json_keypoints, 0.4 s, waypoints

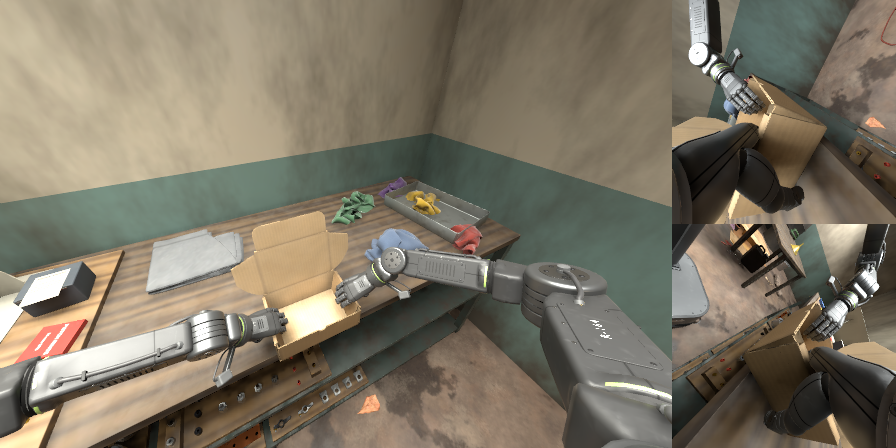R 525 -152 835, 37 13 -92, -29 96 2, 37, tips 12 15 105, 17 65 105, 3 64 105, -11 63 102, -23 66 92. L 475 79 835, 39 6 -92, -18 98 -1, 37, tips 13 -16 104, 17 -66 106, 3 -64 106, -10 -63 102, -23 -65 92. Base. Head -13 36. Camera 139 -20 1412, 79 -18 -59, -22 -97 0
{"right": {"points": [480.9, -167.1, 945.2, 533.3, -179.2, 834.2, 517.2, -125.0, 835.1], "thumb": [12.5, 15.4, 104.6], "index": [17.4, 65.2, 105.5], "middle": [3.1, 64.0, 105.5], "ring": [-10.6, 62.5, 102.3], "little": [-23.2, 65.7, 91.6]}, "left": {"points": [428.8, 72.2, 945.4, 470.1, 107.1, 834.6, 480.2, 51.4, 835.2], "thumb": [12.9, -15.7, 103.9], "index": [17.5, -65.7, 105.9], "middle": [2.9, -64.3, 105.8], "ring": [-10.5, -63.0, 101.7], "little": [-22.9, -65.2, 92.0]}, "base": [0.0, 0.0, 0.000], "head": [-0.225, 0.629]}

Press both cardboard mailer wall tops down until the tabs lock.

{"right": {"points": [489.6, -181.1, 944.5, 540.9, -190.7, 834.0, 528.0, -146.3, 833.9], "thumb": [12.5, 14.9, 104.6], "index": [17.2, 50.4, 102.4], "middle": [3.2, 56.6, 103.1], "ring": [-10.6, 61.2, 102.2]}, "left": {"points": [427.7, 92.3, 943.9, 469.2, 124.0, 833.5, 477.6, 79.6, 833.1], "thumb": [13.0, -15.6, 103.9], "index": [17.8, -51.1, 102.6], "middle": [3.5, -55.4, 103.3], "ring": [-10.5, -61.1, 101.7], "little": [-22.9, -65.0, 92.0]}}
